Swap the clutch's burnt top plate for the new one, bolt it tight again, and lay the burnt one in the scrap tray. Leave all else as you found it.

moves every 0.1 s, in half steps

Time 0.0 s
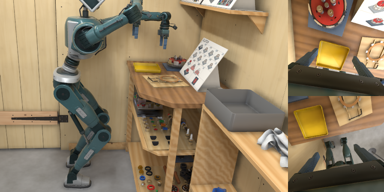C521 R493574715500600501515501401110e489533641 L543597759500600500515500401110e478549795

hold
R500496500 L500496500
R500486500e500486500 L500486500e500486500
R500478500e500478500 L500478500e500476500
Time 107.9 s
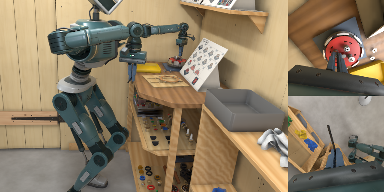C521 R494595542500600500402500517004e424555522 L581616787500600500456501410007e510571767

L499500502500386500500
L499502502500428500500
L499502502500472500500
hold
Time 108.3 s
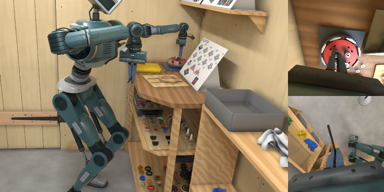C521 R494595542500600500402500517004e424555522 L581615788500600500499500400007e510571767

hold
L500502500499502502510
L500502500499500502508
L500500500500500500500
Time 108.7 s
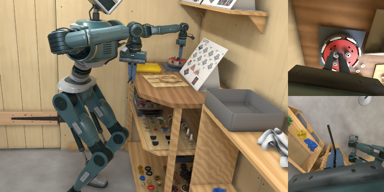C521 R494595542500600500402500517004e424555522 L581616788500600500499500400016e510571766

hold
L500500500500510500500
L501500498500550500500
L501500498500594500500
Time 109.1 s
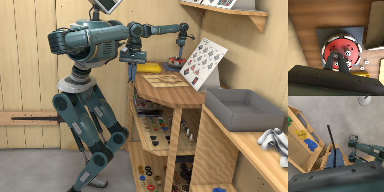C521 R494595542500600500402500518004e424555522 L581616788500600500474500403016e510571767

L500500500500618500500
L500500500500622500500
L500500500498622499500
L500500500498622499500
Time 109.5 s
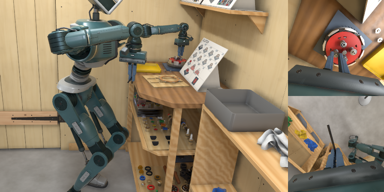C521 R494595542500600500402500518004e424555522 L581616788500600500409500459016e510571767

L500500500501622498500
L502500501501622498500
L499500502500622500500
L500500500500622500500
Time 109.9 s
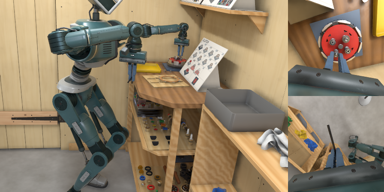C521 R494595542500600500402500518004e424555522 L581616788500600500411500546016e510571767

L501500498500622500500
L500500500500622500500
L500500500500622500500
L500500500500622500500
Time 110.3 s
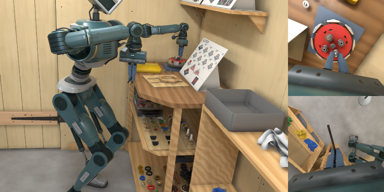C521 R494595542500600500402500518004e424555522 L581616788500600500481500598016e510571767

L500498500498622499500
L500500500498622499500
L500500500501622498500
L500500500501622498500e496494505
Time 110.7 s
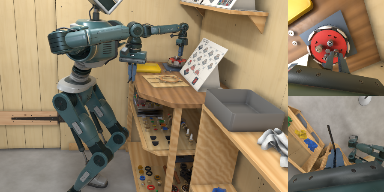C521 R494595542500600500402500517004e424555522 L581616788500600500565500576016e510571767

Re501504498 L500500500500620500500
L499500502500620500500
L500500500500622500500
L500500500500622500500
